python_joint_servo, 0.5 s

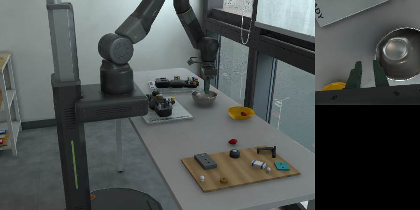R joints -17 52 95 1 33 30, 521 71 105, 0 1 -100, 24 97 1, 22. Torso joints 525. Base. Camera -165 -1411 637, 26 90 -35, 96 -28 0
arm.servo_j([-0.288, 0.908, 1.661, 0.016, 0.572, 0.520])
arm.gripper.move(0.022)
torso.move(0.525)
base.move(0.000, 0.000, 0.000)

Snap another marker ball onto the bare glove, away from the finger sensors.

arm.servo_j([0.044, 0.878, 1.780, 0.006, 0.490, 0.256])
